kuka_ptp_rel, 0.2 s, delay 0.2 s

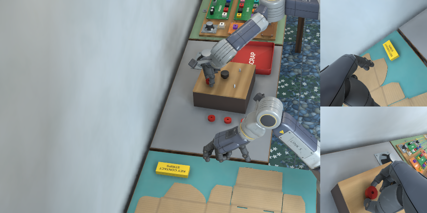R joints 1 88 -93 57 57 -104 116, 601 -74 98, 1 0 -100, 44 -90 1, 15, tips 15 26 124, 15 69 125, 7 43 74, -10 40 66, -22 39 60. L joints 61 56 -44 102 47 -98 8, 501 359 163, 0 0 -100, -100 0 0, 96, tips 15 12 123, 23 -106 124, 6 -106 125, -10 -40 66, -21 -39 60. Torso joints 512. Base. Camera 424 1342 1288, 19 -71 -67, -98 -17 -10

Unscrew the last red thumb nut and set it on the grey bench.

R: PTP_REL {A1 6.61, A2 1.66, A3 -2.17, A4 11.36, A5 -1.19, A6 8.39, A7 -10.25}
R: GRIP(9.4)
R: SET_thumb({thumb_x 0.0, thumb_y 1.1, thumb_z -0.9})
R: SET_index({index_x 0.5, index_y -1.9, index_z -0.8})
L: PTP_REL {A1 -0.15, A2 0.40, A3 0.22, A4 -0.10, A5 0.24, A6 -0.27, A7 0.14}
SET_torso({t1 -2.5})
